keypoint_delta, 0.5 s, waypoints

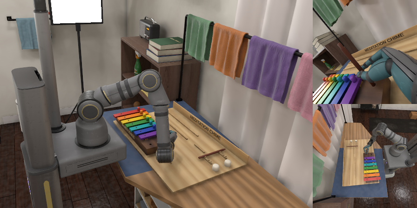R 67 732 1196, -48 16 86, 87 1 49, 0, tips 13 31 105, 13 48 106, 5 34 55. Base. Camera 838, 2 44 90, 100 -4 0

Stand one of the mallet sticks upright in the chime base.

R500502500496500498504500502t500495500i499505500m500501501 B500500500
